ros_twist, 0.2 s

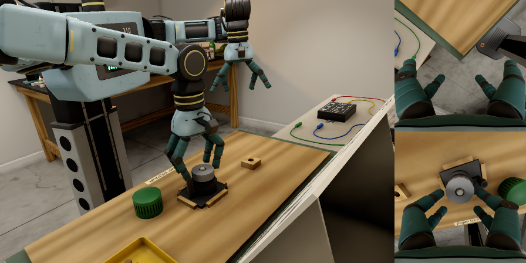R 440 -169 64, 0 0 -100, -53 -85 0, 55, tips 19 -36 131, 19 36 131, -19 35 131, -19 -34 131. L 429 153 158, 0 -1 -100, -91 -42 0, 112, tips 19 83 123, 19 -82 123, -19 -39 131, -19 38 131. Base. Camera 702 -604 346, -47 80 -37, 88 46 -10

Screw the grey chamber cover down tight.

right_twist: {linear: {x: 0.004, y: 0.003, z: -0.003}, angular: {x: 0.00, y: 0.00, z: -0.09}}
right_gripper: {position: 0.045}
right_thumb: {thumb_x: 0.000, thumb_y: 0.025, thumb_z: 0.000}
right_index: {index_x: 0.000, index_y: -0.028, index_z: 0.000}
right_middle: {middle_x: 0.000, middle_y: -0.027, middle_z: 0.000}
right_ring: {ring_x: 0.000, ring_y: 0.029, ring_z: 0.000}
left_twist: {linear: {x: 0.000, y: 0.000, z: 0.000}, angular: {x: 0.00, y: 0.00, z: 0.00}}
left_gripper: {position: 0.112}
left_thumb: {thumb_x: 0.000, thumb_y: 0.000, thumb_z: 0.000}
left_index: {index_x: 0.000, index_y: 0.000, index_z: 0.000}
left_middle: {middle_x: 0.000, middle_y: 0.000, middle_z: 0.000}
left_ring: {ring_x: 0.000, ring_y: 0.000, ring_z: 0.000}
cmd_vel: {linear: {x: 0.000, y: 0.000}, angular: {z: 0.00}}
